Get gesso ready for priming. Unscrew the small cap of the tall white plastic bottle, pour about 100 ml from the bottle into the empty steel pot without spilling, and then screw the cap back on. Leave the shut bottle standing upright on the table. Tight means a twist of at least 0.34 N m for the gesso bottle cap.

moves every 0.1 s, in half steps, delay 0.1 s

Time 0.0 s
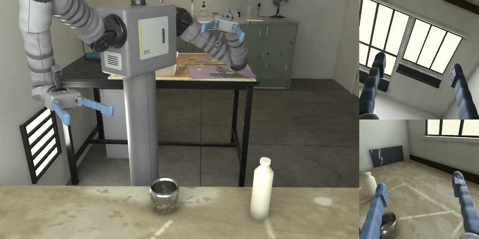C523 R441587453573507432433486427124e409503475 L539544538479507403596520480124e577598656

hold
R495500497501500504500
R484500490504502511500
R467496476509506525500
R450488461511510540500
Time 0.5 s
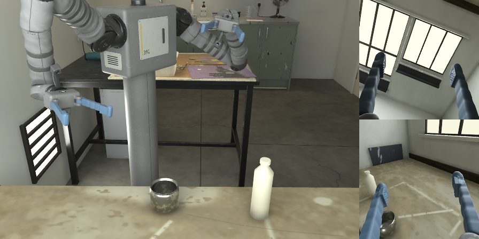C523 R439587452572512432434484427124e414502475 L539544538479507403596520480124e577598656

R445472444512512554500
R453450431510514564500
R485430425505512565500
R523414427498508559500e787572588
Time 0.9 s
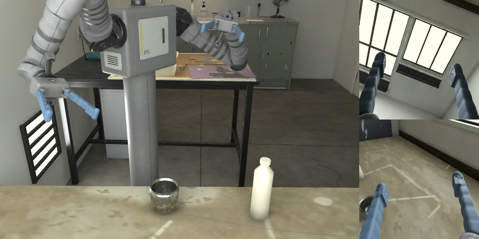C523 R430581443560538430437469429124e451500480 L539544537479507403596520481124e577598656

R560414438493504548500e746588599
R579422451489500537500
R580438467488498524500
R567456479490496514500
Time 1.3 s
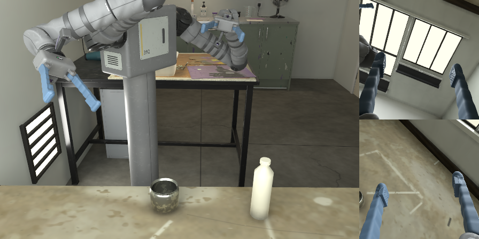C523 R440569434550548428446453431124e486513495 L539544538479507403596520481124e577598656

R544472488
R522486493497498503500
hold
hold
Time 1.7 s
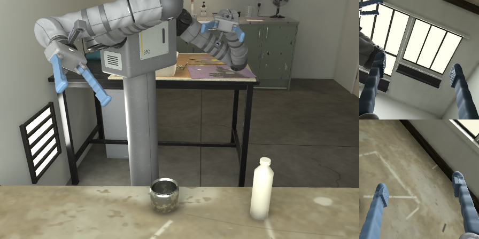C523 R445566432549548427448449431124e493517500 L539544538479507403596520480124e577598656

hold
R500500500
hold
R492500498498502501500
R481498493497504505500
R465498490493506511500e497526485
R448494484492508517500e497538477
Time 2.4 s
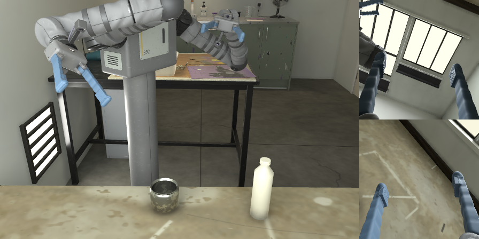C523 R444565432548548426448448432124e492518499 L539544538479507403596520480124e577598656

R435492480489512522500e495552470
R419484477485514527500e492564465
R407478476482516535500e487576460
R399466476480516541500e482588455
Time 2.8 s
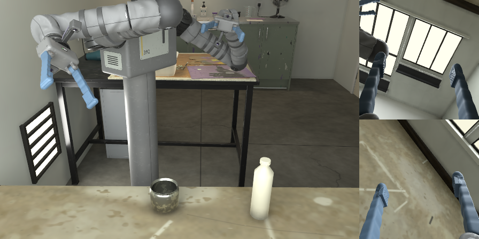C523 R434564429537549421451438439124e491527494 L539544538479507403596520480124e577598656

R394456477476516548500e476600453
R394442477475514554500e470612454
R400428480473512563500e462622454
R412414481471508569500e453630456
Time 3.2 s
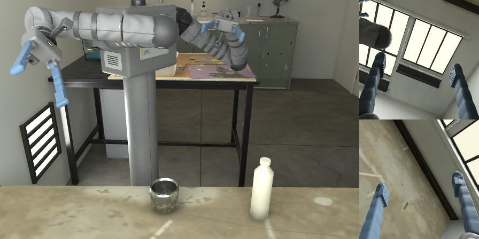C523 R417557425518546413465420450124e487542486 L539544538479507403596520480124e577598656

R429402485469504577500e444638460
R454392485470500583500e432642466
R485386486471494588500e421644471
R520388486474488594500e411644477
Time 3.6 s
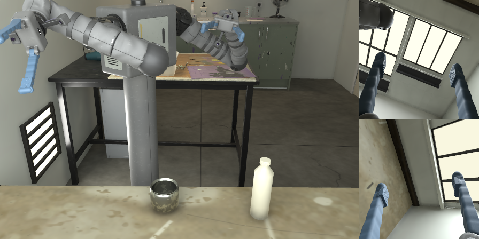C523 R406542423499536407501407464124e477563480 L539544538479507403596520480124e577598656

R557396485476480601500e397642484
R596404486480472612500e383634489
R633412486481466625500e373616489
R660426491484464636500e367592489
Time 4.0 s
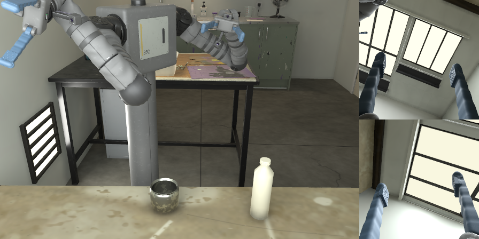C523 R414525421492523403554419477124e461584478 L539544538479507403596520480124e577598656

R680450493487462643500e369568490
R696482495489462641500e377548490
R709518496493460634500e391536493
R717552496494460622500e406526498
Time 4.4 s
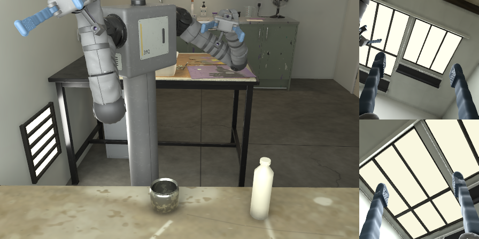C523 R442517419497513401597478495124e441593476 L539544538479507403596520480124e577598656

R718586498497458610500e421522502
R711616503499456600500e431520504
R697644509503456591500e439518506
R675666517505458583500e441516507
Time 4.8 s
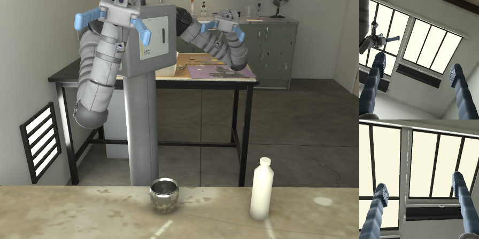C523 R475530418510514402591537515124e430595476 L539544538479507403596520480124e577598656

R651680523508460578500e445512508
R625686527510462572500e447510506
R599686532512464564500e451508507
R577678532511468558500e455506506
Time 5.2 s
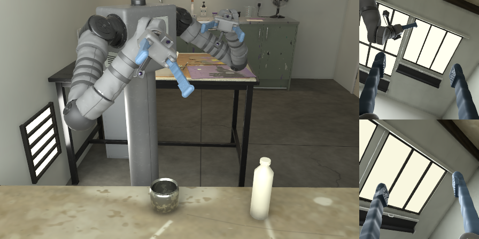C523 R499558421521525406563570533124e422597477 L539544538479507403596520480124e577598656

R556666534511472550500e459504507
R538648532510476544500e466502504
R524626528510480535500e470502503
R515602524510484527500e477500503
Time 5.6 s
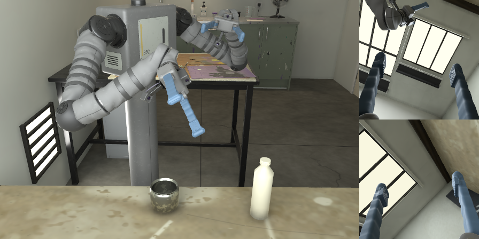C523 R507583426526537411537582545124e416598478 L539544538479507403596520480124e577598656

R508574518508490520500e483500502
R504546511
R503524507503496507500
hold
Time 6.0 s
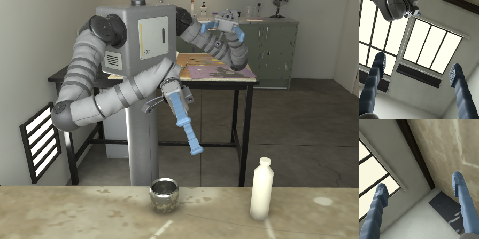C523 R509595429526543414525583549124e414598479 L539544538479507403596520480124e577598656

hold
hold
R503502503497496503486 L500502498500500498500
R507508506492492508481 L499504494501502494500
